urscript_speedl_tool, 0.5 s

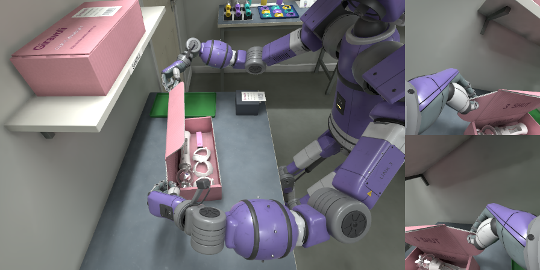R -165 539 769, 5 58 -82, -100 -1 -7, 0, tips 16 41 122, 17 54 124, 7 45 63, -10 43 56. L -134 540 321, -7 57 82, 100 2 7, 0, tips 15 -37 124, 21 -52 125, 4 -52 126, -13 -52 121. Base. Camera 1552, -5 73 68, 100 6 0

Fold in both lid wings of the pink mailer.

speedl(in_tool([-0.006, -0.027, 0.012, -0.26, 0.01, 0.20]), a=5) # right
rq_move(255) # right
set_thumb([0.000, 0.000, 0.000]) # right
set_index([0.000, 0.000, 0.000]) # right
set_middle([0.000, 0.000, 0.000]) # right
set_ring([0.000, 0.000, 0.000]) # right
speedl(in_tool([-0.005, 0.028, 0.009, 0.25, 0.01, -0.18]), a=5) # left
rq_move(255) # left
set_thumb([0.001, -0.015, -0.007]) # left
set_index([-0.001, 0.010, -0.005]) # left
set_middle([0.002, 0.006, -0.003]) # left
set_ring([0.002, 0.003, -0.003]) # left
set_base([0.000, 0.000, 0.000])
